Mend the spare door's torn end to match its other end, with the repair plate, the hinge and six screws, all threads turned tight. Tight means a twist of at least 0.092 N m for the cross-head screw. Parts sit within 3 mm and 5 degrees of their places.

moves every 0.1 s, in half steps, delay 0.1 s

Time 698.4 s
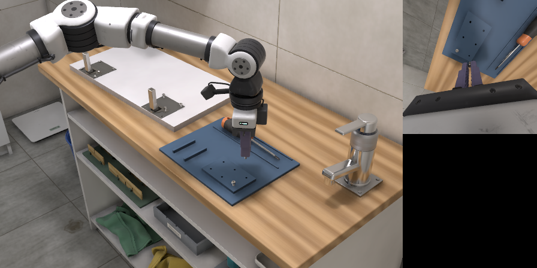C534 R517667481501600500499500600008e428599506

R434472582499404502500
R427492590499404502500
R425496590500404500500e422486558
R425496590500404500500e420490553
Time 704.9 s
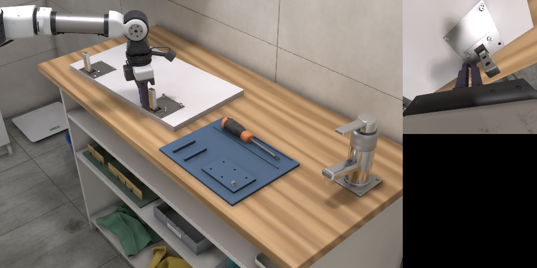C534 R452686559500600500532500405008e365616539

R502502500500500498510
R502502500500500498505
hold
hold
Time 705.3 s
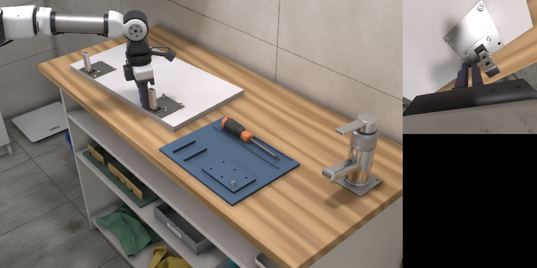C534 R453686559501600499532499405018e365617539

hold
hold
hold
R499494502
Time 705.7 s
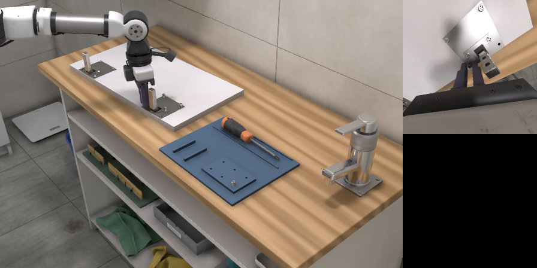C534 R453686559501600499532499405013e365617539

R497484505
R497470503
R498456500e496484499
R500430502500498502500e501472498
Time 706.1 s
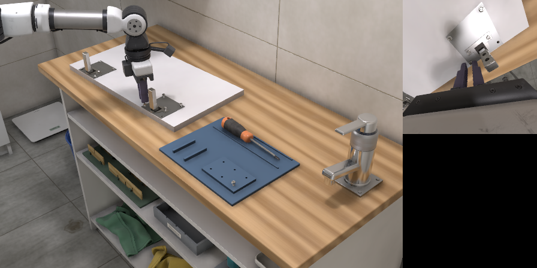C534 R452680560501600499532499405013e364614539

R503412495500492502500
R524416463500476500500
R548438428500460500507
R567470403500450500500
